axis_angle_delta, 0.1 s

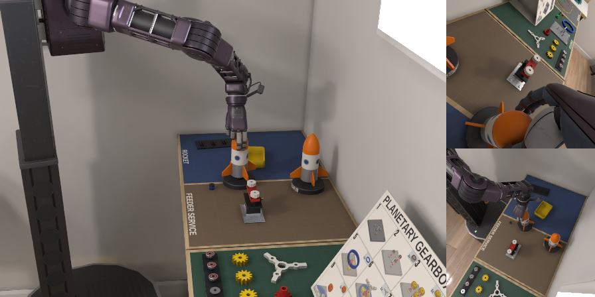R 481 -233 148, 10 27 -96, -30 -91 -29, 47, tips 12 9 105, 20 69 106, 5 69 106, -8 35 50, -18 34 45. Base. Camera -129 -1662 873, 32 84 -44, 93 -36 1

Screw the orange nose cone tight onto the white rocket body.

position: 0.0 0.1 -0.1; rotation: 0.01 0.01 1.00 4.0; gripper: 5.0; thumb: 0.0 -0.3 0.0; index: 0.0 0.2 0.0; middle: 0.0 0.2 0.0; ring: 0.0 0.0 -0.1; little: 0.0 0.0 -0.1
base: 0.0 0.0 0.0
